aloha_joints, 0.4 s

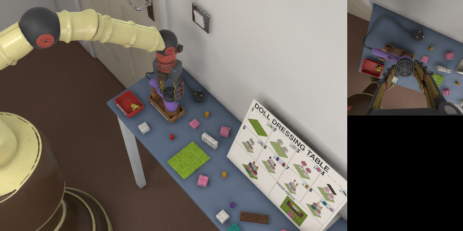R joints 34 20 43 66 0 50 140, 564 -364 943, 0 0 -100, 10 -100 0, 56. Torso joints 249. Base. Camera -242 -983 2392, 42 32 -85, 54 -84 -5
[0.599, 0.352, 0.750, 1.158, -0.003, 0.875, 2.445, 0.43, 0.249, 0.000, 0.000, 0.000]

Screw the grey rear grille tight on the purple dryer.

[0.599, 0.356, 0.745, 1.160, -0.002, 0.877, 2.833, 0.51, 0.249, 0.000, 0.000, 0.000]
